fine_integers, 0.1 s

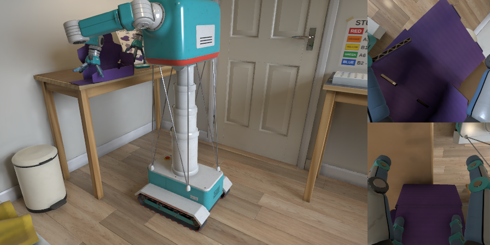R 460 -91 889, 4 40 -92, -66 70 28, 126, tips 0 -73 123, 73 0 123, 0 68 126, -71 0 124. L 488 247 826, 3 33 -94, 5 94 33, 126, tips 0 105 99, 105 0 99, 0 -105 99, -105 0 99. Base. Camera -737 1162 1133, 50 -78 -38, -84 -54 0
46007,-9089,88929,-10086,27319,5511,12610,0,-7294,12323,7285,0,12339,0,6819,12632,-7085,0,12354,48779,24685,82568,870,30780,5175,12610,0,10491,9897,10486,0,9910,0,-10516,9863,-10486,0,9910,0,0,0

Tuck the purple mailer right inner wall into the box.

46384,-6201,89392,-10096,27299,5531,12610,0,-7359,12263,7277,0,12345,0,7233,12301,-7251,0,12288,48633,24870,81741,926,30723,5498,12610,0,10505,9890,10789,0,9207,0,-10684,9608,-10888,0,9108,5,0,1
